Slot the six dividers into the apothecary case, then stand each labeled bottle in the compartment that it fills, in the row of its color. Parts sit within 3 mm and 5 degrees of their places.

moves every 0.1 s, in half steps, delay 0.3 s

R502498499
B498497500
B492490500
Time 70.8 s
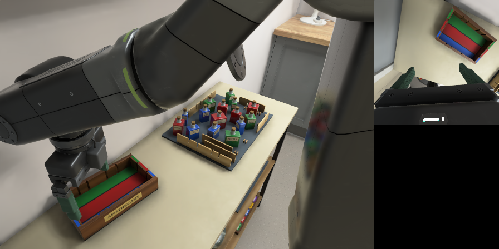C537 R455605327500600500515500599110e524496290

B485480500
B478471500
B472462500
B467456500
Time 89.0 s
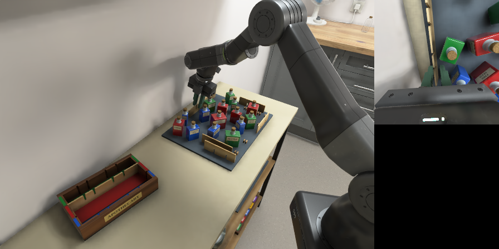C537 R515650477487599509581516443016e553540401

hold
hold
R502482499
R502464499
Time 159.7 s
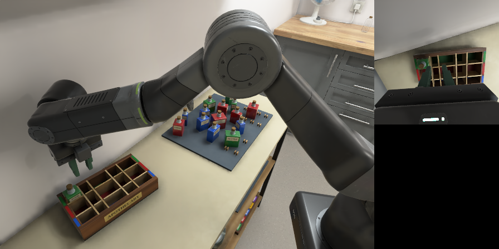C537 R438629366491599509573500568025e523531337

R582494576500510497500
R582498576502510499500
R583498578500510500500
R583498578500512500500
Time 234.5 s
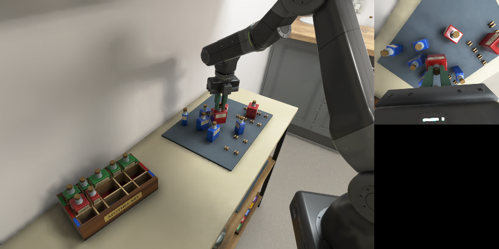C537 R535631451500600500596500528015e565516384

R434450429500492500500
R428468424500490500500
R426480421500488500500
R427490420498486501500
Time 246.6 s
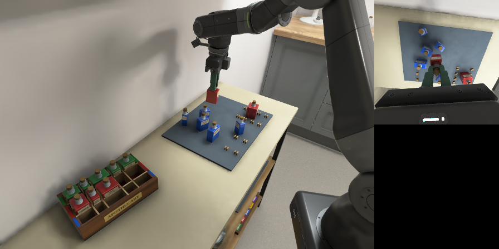C537 R524614451501600500541499591014e564513379

R434496415500510500500
R431498414500510500500
R432498416498512501500
R434496415498512501500
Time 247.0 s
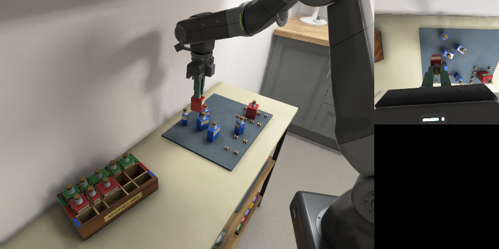C537 R511613435500600500548500588014e561511371

R434496415500512500500
R434496415501512502500
R432498416500512503500
R432496416498512501500
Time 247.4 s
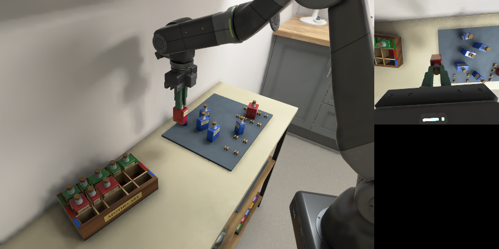C537 R494613415501600500557499582014e554510360

R432498416500512500500
R434502415500510500500
R434504415498508501500
R435510416498508501500
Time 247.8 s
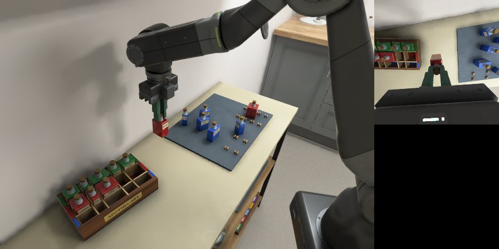C537 R481613399500600500563500577014e549510353

R436518421500508500500
R443526430500506500500
R454534442498504501500
R470538460500504503500
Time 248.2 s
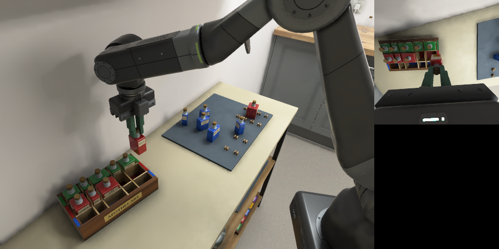C537 R466615381500600500568500573014e542514346

R485540476
R496530491
R500518497
R502508499
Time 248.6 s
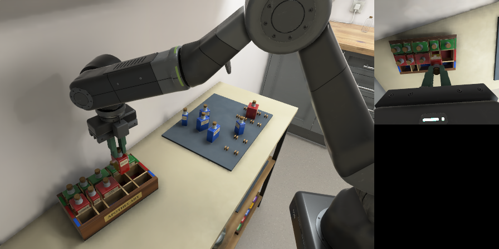C537 R457624369500600500571500571014e533521340

hold
hold
R503498500
hold
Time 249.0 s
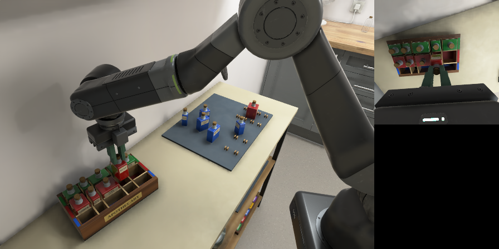C537 R456627369500600500571500571014e532522340

hold
R503498500
hold
R501498502
hold
R503498500
hold
R503506500
R503520500
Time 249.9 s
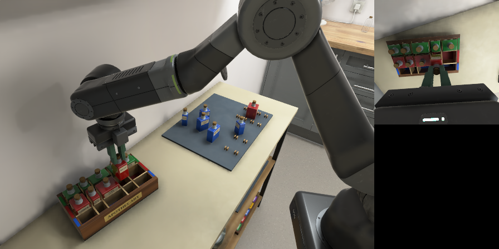C537 R457627369500600500571500571014e531522340

R504536499
R503544498
R502544499
R502540499
R503530500
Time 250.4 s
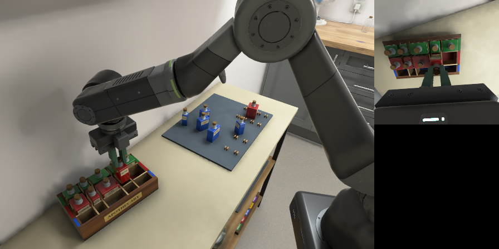C537 R457632370500600500571500571014e530523341

R503520500
R502512499500500500511
hold
hold
